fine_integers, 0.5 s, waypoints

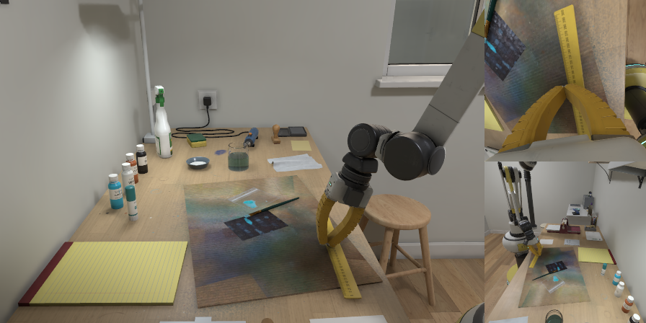R 461 -7 779, 21 21 -95, -68 -67 -30, 0. Camera 44 673 1287, 66 -65 -36, -70 -71 -1
46079,-660,77937,-26357,10987,-1647,0

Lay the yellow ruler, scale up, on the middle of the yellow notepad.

46087,-642,77220,-26363,10981,-1637,34
